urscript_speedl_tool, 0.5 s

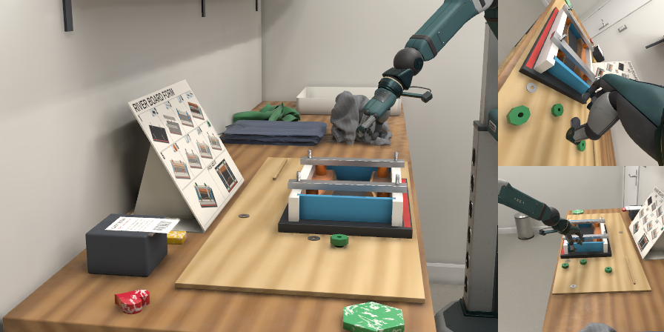R 296 357 1780, -28 95 12, -60 -8 -79, 27, tips 16 18 108, 16 75 108, 6 43 74. Base. Camera 462, 0 23 97, 100 1 0

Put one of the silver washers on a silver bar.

speedl(in_tool([-0.060, -0.220, 0.065, 0.18, 0.36, 0.73]), a=5)
rq_move(206)
set_thumb([0.000, 0.012, -0.003])
set_index([0.002, -0.014, -0.006])
set_middle([0.000, 0.000, 0.000])
set_base([0.000, 0.000, 0.000])
